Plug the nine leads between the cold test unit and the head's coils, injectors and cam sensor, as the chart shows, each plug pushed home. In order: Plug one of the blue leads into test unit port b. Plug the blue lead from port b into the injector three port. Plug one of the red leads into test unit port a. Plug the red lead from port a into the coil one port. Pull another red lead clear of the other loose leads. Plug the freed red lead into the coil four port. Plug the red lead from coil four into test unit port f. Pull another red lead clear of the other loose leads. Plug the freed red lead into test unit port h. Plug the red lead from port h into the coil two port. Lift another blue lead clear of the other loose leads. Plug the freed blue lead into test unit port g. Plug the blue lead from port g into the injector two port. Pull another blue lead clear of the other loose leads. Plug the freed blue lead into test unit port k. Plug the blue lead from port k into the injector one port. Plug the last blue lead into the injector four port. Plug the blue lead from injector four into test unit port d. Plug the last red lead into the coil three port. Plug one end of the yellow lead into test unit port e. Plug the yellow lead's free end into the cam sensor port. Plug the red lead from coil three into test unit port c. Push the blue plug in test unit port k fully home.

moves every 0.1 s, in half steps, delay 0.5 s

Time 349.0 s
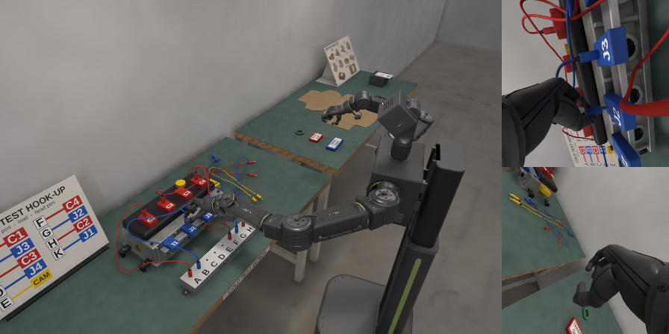C536 R596729658477595522404475507014t514521591i514558591m505536562r492534555l482533550e699714636 L439752511423554466544506410004t513473604i513451605m505463553r492464547l482465543e537715456

L502508497502500501500t504487496i502513495
Lt504485495i502515494
Lt504483494i503517493
L499504497t505480493i504519492
Lt505479492i504521491
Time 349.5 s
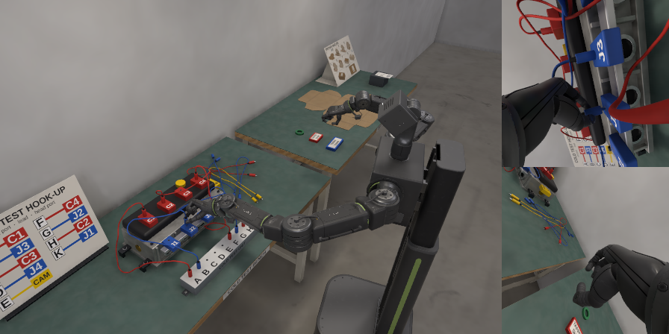C536 R596729658477595522404475507014t514521591i514558591m505536562r492534555l482533550e699714636 L439754511423554467544507410004t512473604i513451605m505463553r492464547l482465543e537716456

hold
L499506497t506474488i505526486
L498510496502500501500t507473487i506527485
L498514496t507472487i506528485
L499516494
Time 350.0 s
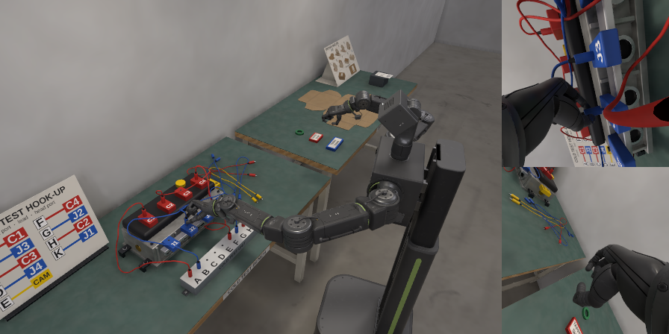C536 R596729658477595522404475507014t514521591i514558591m505536562r492534555l482533550e699714636 L439754511422553467543508410003t512472604i513451605m505463553r492464547l482465543e537717456

L499516494503500499500
L497516493
L496516495
hold
L498516496
